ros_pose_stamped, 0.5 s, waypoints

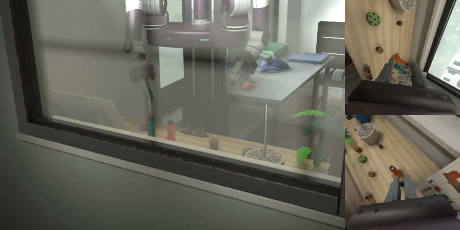R 470 -71 238, 43 45 -78, 72 -70 -1, 15. L 334 242 275, 67 -32 -67, 61 -28 74, 46. Base. Camera 2035 540 766, -89 -30 -34, -30 95 -3
right_pose: {position: {x: 0.4700, y: -0.0713, z: 0.2383}, orientation: {x: -0.870, y: -0.367, z: -0.301, w: 0.130}}
right_gripper: {position: 0.0152}
left_pose: {position: {x: 0.3339, y: 0.2418, z: 0.2751}, orientation: {x: 0.771, y: 0.490, z: 0.218, w: 0.344}}
left_gripper: {position: 0.0462}
base: {forward: 0.0000, left: 0.0000, turn_left: 0.000}

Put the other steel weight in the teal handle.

right_pose: {position: {x: 0.4677, y: -0.0721, z: 0.1928}, orientation: {x: -0.870, y: -0.367, z: -0.301, w: 0.130}}
right_gripper: {position: 0.0082}
left_pose: {position: {x: 0.3339, y: 0.2418, z: 0.2751}, orientation: {x: 0.771, y: 0.489, z: 0.218, w: 0.343}}
